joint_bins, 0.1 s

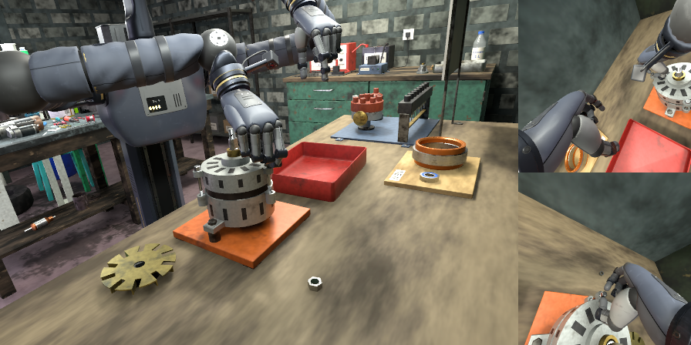R joints 96 21 -89 97 59 -87 83, 584 -24 144, 0 1 -100, 99 -11 0, 6, tips 18 32 107, 18 62 108, 7 44 74, -10 40 66, -22 39 60. L joints 98 50 -65 113 79 -91 46, 512 179 274, 0 0 -100, -97 25 0, 45, tips 15 -6 125, 15 -87 125, 6 -44 74, -10 -40 66, -21 -39 60. Torso joints 610. Camera 1002 -344 345, -75 55 -37, 62 78 -9

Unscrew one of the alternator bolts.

131 115 124 113 136 108 163 16 128 128 128 128 128 128 128 128 128 128 128 128 128 128 128 128 128 128 128 128 128 128 118 128 128 128 128 128 128 128 128 128 128 128 128 128 128 128 129
